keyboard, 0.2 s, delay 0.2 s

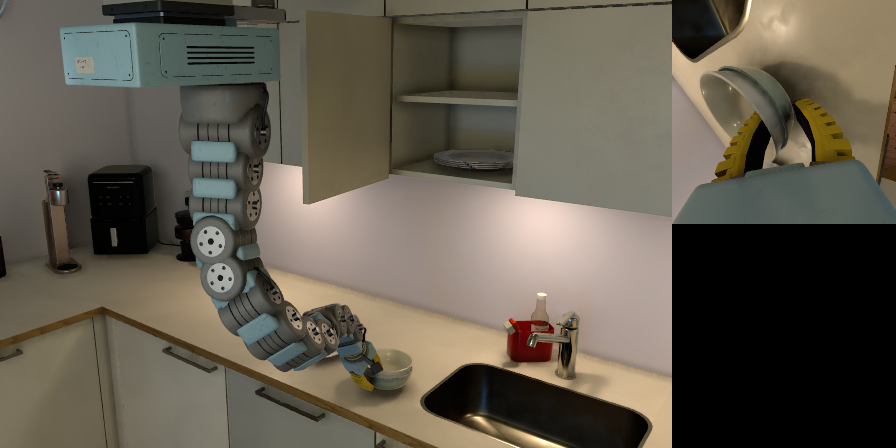R 96 842 1543, 37 83 43, -53 56 -63, 29. Base. Camera 1789, 0 26 97, 100 1 0

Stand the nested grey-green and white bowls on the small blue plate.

> x29
